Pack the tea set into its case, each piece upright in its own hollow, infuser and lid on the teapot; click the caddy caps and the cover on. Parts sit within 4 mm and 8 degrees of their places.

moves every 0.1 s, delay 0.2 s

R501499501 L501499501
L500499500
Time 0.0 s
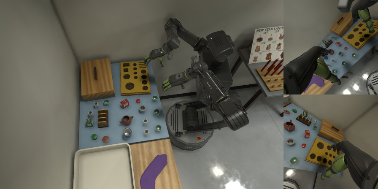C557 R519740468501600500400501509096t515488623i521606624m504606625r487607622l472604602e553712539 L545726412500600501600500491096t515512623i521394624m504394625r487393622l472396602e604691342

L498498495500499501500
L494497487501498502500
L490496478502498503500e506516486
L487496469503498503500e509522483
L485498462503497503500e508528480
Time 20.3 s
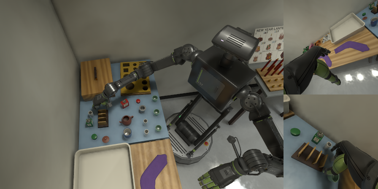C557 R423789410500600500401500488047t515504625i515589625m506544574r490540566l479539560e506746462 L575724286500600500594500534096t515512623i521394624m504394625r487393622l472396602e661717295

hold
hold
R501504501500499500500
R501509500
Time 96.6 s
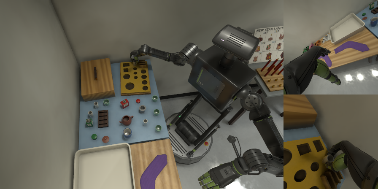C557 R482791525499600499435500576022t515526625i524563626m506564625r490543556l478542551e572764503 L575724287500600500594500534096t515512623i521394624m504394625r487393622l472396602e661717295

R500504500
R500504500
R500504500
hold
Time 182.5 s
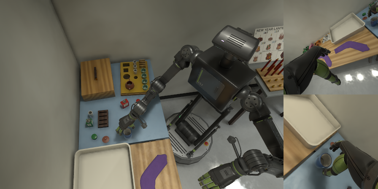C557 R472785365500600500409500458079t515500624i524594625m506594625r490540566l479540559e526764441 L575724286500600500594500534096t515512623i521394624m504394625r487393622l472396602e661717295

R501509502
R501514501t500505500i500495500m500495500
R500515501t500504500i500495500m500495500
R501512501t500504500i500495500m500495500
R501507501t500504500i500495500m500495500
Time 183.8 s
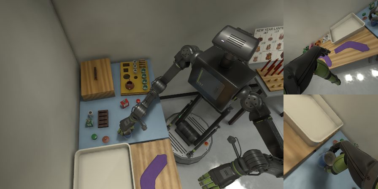C557 R473793365500600500409500458049t515513624i524577625m506577625r490540566l479540559e528765442 L575724286500600500594500534096t515512623i521394624m504394625r487393622l472396602e661717295

Rt501514498i500495499m500496498r500500497l500500498
Rt501520497i499491499m500494498
Rm500493498r500500497l501500497
Rt501518497i499489498m500490498r500500497
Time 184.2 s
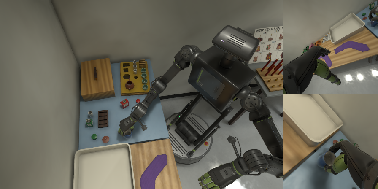C557 R473793365500600500409500458046t515515624i524576625m506575625r490541564l479540558e528765442 L575724286500600500594500534096t515512623i521394624m504394625r487393622l472396602e661717295

Rl501501498
R500498501r500500497l500500498
R500493501501500501500
R500484501r500501497l500500498
R500471502
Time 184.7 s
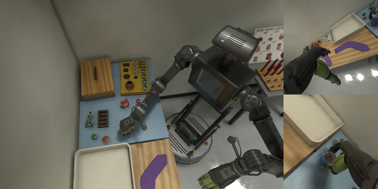C557 R473793365500600500409500458045t515515624i524575625m506575625r490540560l479540555e528765442 L575724286500600500594500534096t515512623i521394624m504394625r487393622l472396602e661717295

R500459506
R500447513r500501498l500501498
R500443521
R499447533
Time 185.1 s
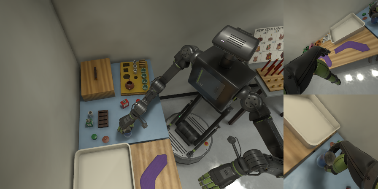C557 R472782366499600501409500458045t515515624i524575625m506574625r490541558l479540553e525763440 L575724286500600500594500534096t515512623i521394624m504394625r487393622l472396602e661717295

R498456546r499501499l500501499
R498471557e489496534
R498483563
R497490566
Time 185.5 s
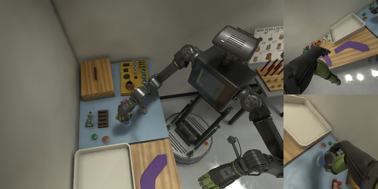C557 R472760379499600500409499458045t515515624i524575625m506574625r490542556l478541551e519759444 L575724286500600500594500534096t515512623i521394624m504394625r487393622l472396602e661717295

R497494566
R497495566
R498495566
R498495566e512488562
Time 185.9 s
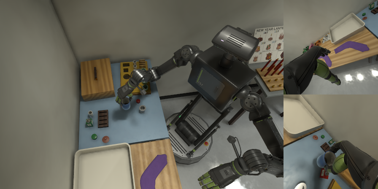C557 R470755406499600500409499458045t515515624i524575625m506574625r489543556l478542551e519760464 L575724286500600500594500534096t515512623i521394624m504394625r487393622l472396602e661717295

R497495565e515480568
R497494565e520485553
R498494565
R498495564
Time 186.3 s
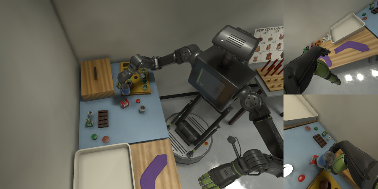C557 R468753434499600501409500458045t515515624i524575625m506574625r489543556l478542551e524756489 L575724286500600500594500534096t515512623i521394624m504394625r487393622l472396602e661717295

R498495564
R498499565
R498507563
R498523556
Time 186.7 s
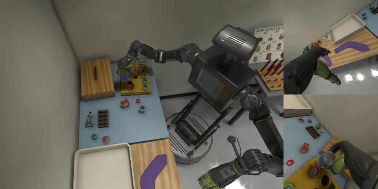C557 R467751462499600500409499458045t515515624i524575625m506574625r489543556l478542551e535754502 L575724286500600500594500534096t515512623i521394624m504394625r487393622l472396602e661717295

R498538546501500500500
R499547532
R500548519
R501543509
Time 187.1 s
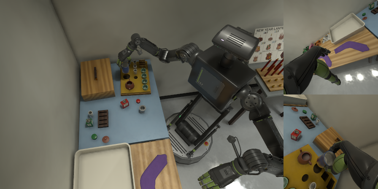C557 R465761486500600500410500457045t515515624i524575625m506574625r489543556l478542551e545757505 L575724287500600500594500534096t515512623i521394624m504394625r487393622l472396602e661717295

R501534503t502518497
R501523501
R501513500
R501505499
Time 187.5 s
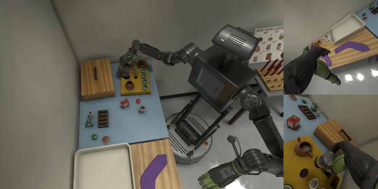C557 R465779491500600500409500458045t515515624i524575625m506574625r489543556l478542551e553763502 L575724287500600500594500534096t515512623i521394624m504394625r487393622l472396602e661717295

hold
hold
hold
hold
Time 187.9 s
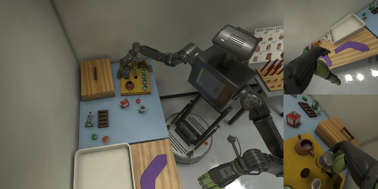C557 R465783491499600501409500458045t516515624i524575625m506574625r489543556l478542551e555764501 L575724287500600500594500534096t515512623i521394624m504394625r487393622l472396602e661717295

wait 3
Re498502497
R501499499
R501499499
hold
hold
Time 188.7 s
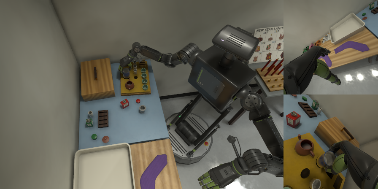C557 R465783491499600501409500458045t516515624i524575625m506574625r489543556l478542551e554764500 L575724287500600500594500534096t515512623i521394624m504394625r487393622l472396602e661717295

R500500501
R499501501
R499502501
R500502501
R501503500
R501503500
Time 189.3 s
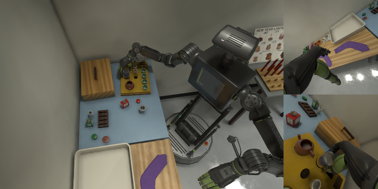C557 R465784491500600501409500458045t516515624i524575625m506574625r489543556l478542551e554764500 L575724287500600500594500534096t515512623i521394624m504394625r487393622l472396602e661717295

R501504500
R501504500
R501504500
R500504500
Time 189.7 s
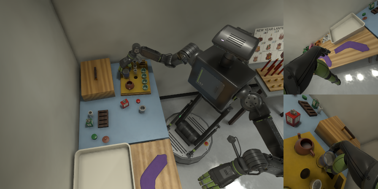C557 R465786491499600501409500458045t516515624i524575625m506574625r489543556l478542551e555765500 L575724287500600500594500534096t515512623i521394624m504394625r487393622l472396602e661717295

R500504500
R500503500
R501503500
R501504500
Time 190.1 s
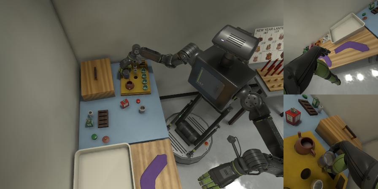C557 R465788491499600501409500458045t516515624i524575625m506574625r489543556l478542551e555765499 L575724287500600500594500534096t515512623i521394624m504394625r487393622l472396602e661717295

R501504501
R500503501
R501503500
hold
